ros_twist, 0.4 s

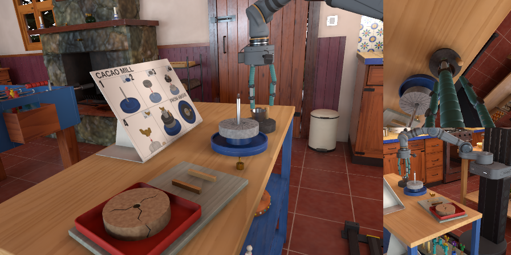R 521 -434 101, -1 0 -100, -28 -96 0, 72. Camera 320 511 334, 43 -85 -32, -90 -43 -7

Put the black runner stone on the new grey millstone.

twist: {linear: {x: 0.004, y: 0.000, z: -0.088}, angular: {x: 0.00, y: 0.00, z: 0.00}}
gripper: {position: 0.072}
